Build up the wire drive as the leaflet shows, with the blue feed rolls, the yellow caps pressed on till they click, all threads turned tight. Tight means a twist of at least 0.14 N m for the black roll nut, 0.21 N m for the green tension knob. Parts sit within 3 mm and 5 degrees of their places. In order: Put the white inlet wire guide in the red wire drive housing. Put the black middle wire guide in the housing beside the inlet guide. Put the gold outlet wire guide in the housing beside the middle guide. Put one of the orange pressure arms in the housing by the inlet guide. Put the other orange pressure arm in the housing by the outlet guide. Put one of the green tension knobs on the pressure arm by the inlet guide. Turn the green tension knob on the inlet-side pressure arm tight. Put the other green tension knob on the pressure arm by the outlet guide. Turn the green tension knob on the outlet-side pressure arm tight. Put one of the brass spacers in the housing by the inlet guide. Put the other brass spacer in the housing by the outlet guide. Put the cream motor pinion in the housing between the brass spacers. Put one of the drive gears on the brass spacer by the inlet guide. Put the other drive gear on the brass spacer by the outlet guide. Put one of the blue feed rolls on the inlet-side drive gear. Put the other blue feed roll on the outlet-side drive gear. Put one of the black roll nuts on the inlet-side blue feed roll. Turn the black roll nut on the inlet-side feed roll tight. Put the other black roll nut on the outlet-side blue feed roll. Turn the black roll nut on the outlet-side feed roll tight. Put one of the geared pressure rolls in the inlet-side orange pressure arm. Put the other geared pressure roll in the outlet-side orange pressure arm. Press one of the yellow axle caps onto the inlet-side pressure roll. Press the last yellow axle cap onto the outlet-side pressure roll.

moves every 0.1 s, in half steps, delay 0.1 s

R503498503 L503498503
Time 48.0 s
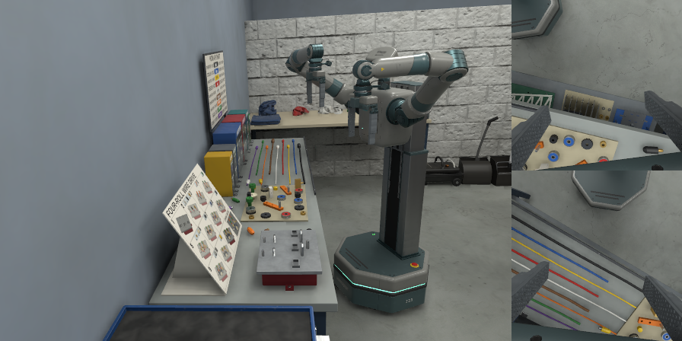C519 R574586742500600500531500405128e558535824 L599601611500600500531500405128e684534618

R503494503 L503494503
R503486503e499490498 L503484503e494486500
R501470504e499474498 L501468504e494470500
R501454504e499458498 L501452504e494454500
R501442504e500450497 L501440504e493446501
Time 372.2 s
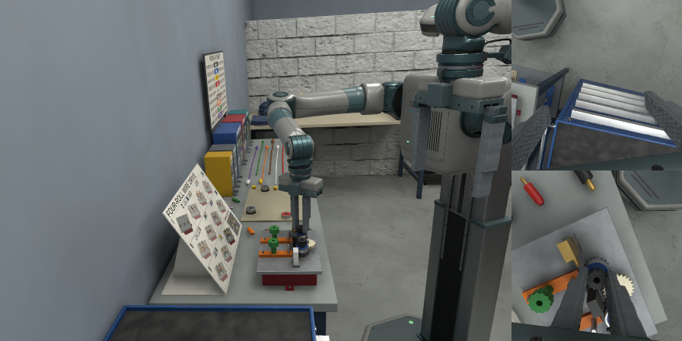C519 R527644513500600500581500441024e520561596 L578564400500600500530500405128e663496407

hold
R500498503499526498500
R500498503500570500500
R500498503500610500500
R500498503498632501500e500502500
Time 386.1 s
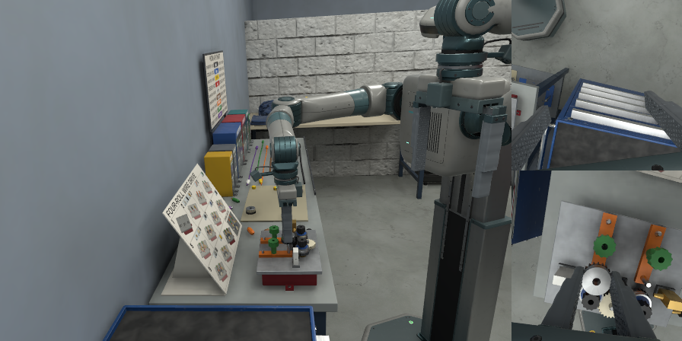C519 R515640493500600500499500600036e524562578 L578564400500600500530500405128e663497407

hold
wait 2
R501496507
hold
hold
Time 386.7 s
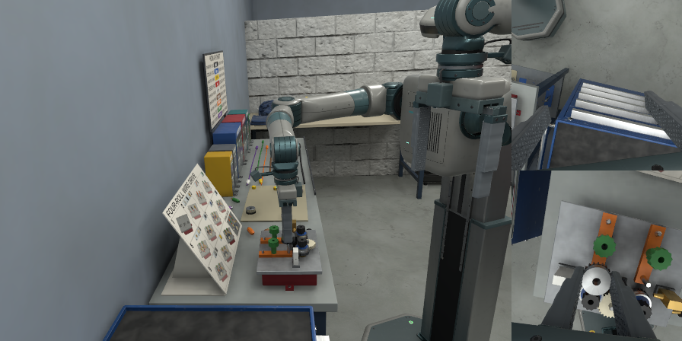C519 R515640494500600500499500600036e524562578 L578564400500600500530500405128e663497407

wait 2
R501500504
R503504503
R503510503
R503512503
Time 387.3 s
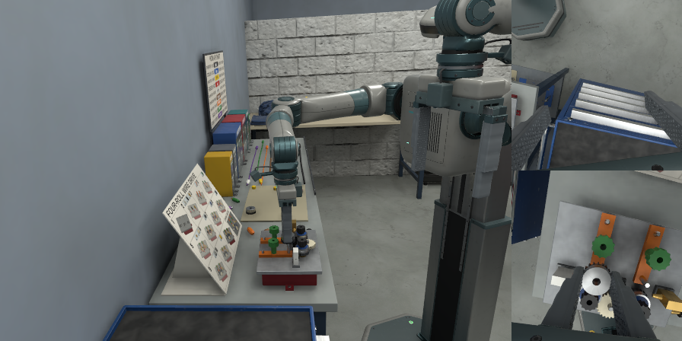C519 R515640494500600500499500600036e524563578 L578564400500600500530500405128e663497407

R503512503
R503512503
R503512503
R503512503
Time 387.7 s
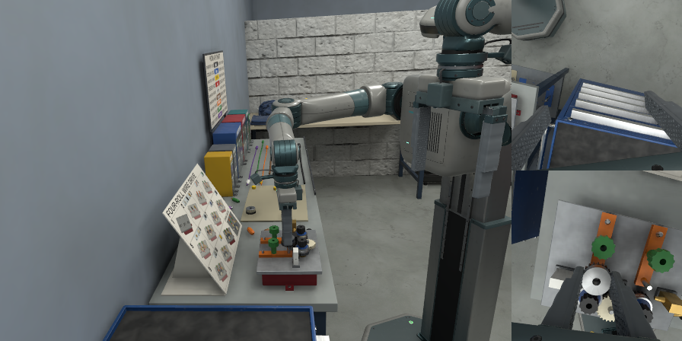C519 R515643494500600500499500600036e524564578 L578564400500600500530500405128e663497407

R503512503
R503510503
R503510503
R501510504
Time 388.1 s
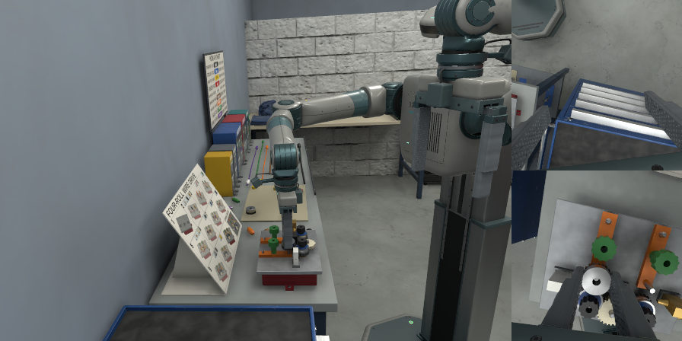C519 R515645494500600500499500600036e524566578 L578564400500600500530500405128e663497407

R501512504
R501512504
R503512503
R503512503
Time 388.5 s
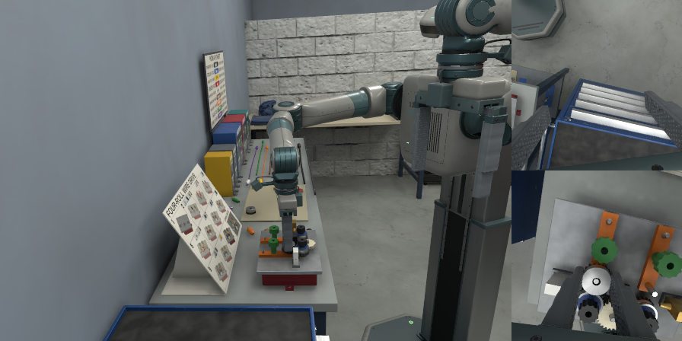C519 R515648494500600500499500600036e524567578 L578564400500600500530500405128e663497407

R503510503
hold
hold
hold
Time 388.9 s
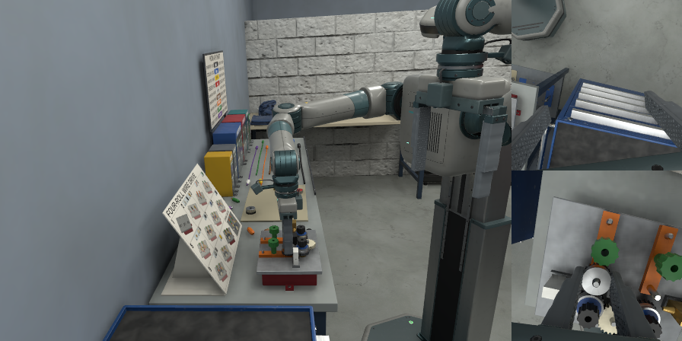C519 R515650494500600500499500600036e524568578 L578564400500600500530500405128e663497407

R501500504500500500511
hold
hold
R501498502
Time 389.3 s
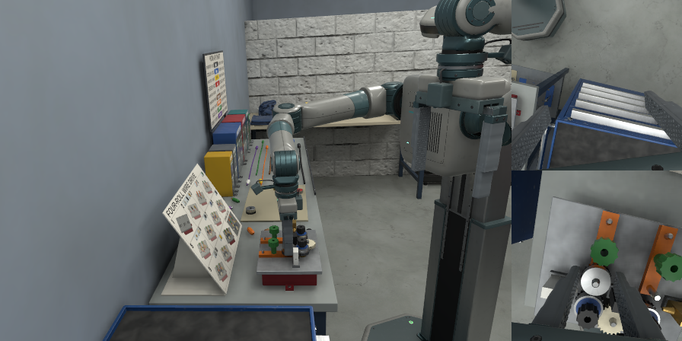C519 R515650494500600500499500600047e524568578 L578564400500600500530500405128e663497407

hold
hold
hold
R503476503
R501452504
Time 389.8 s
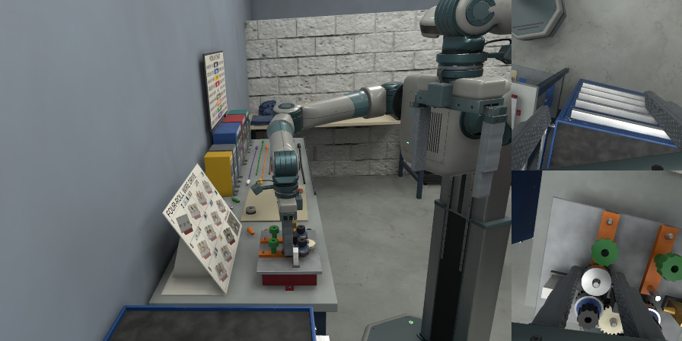C519 R515649494500600500499500600047e524568578 L578564400500600500530500405128e663497407

R497418515500502500500
R493404535500506500500
R481424577500524500500
R471464617500540500500
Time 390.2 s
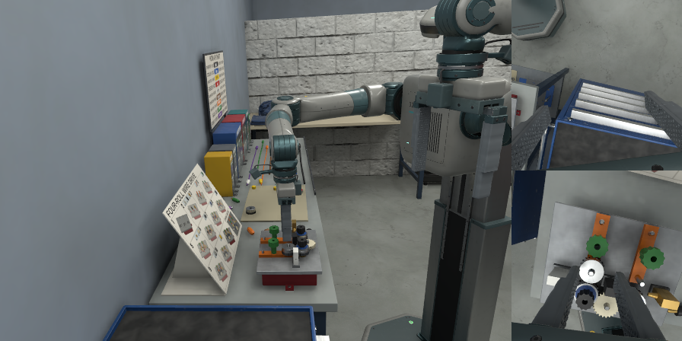C519 R514635498500600500503500600047e522560583 L578564400500600500530500405128e663497407

R463500645500550500500
R459516653499550498504e486502638
R461522654499550498500
R461522654502552499500
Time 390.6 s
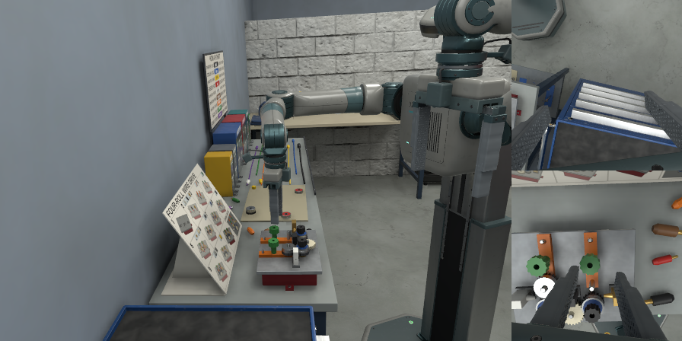C519 R507637523500600499532501595051e520559608 L578564401500600500530500405128e663496407

R462522653502554499500
R462522653502556499500
R461524654502556499500
R461524654500556500500
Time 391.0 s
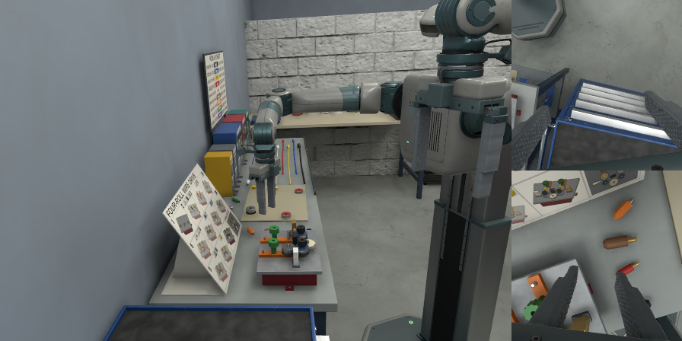C519 R500641549500600500561500579051e522561631 L578564400500600500530500405128e663497407

R461522654500554500500e535506618
R459522653500554500500
R459522653502554499500
R461526652502554499500
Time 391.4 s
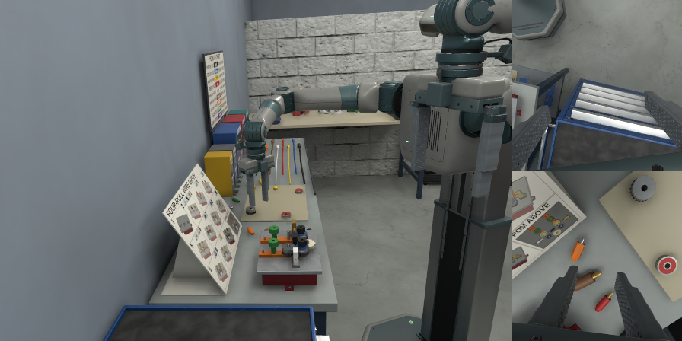C519 R493645575500600499583500556051e529563651 L578564400500600500530500405128e663496407

R463530642500544500500
R466536629501532502500
R473538607501518502500
R479538586
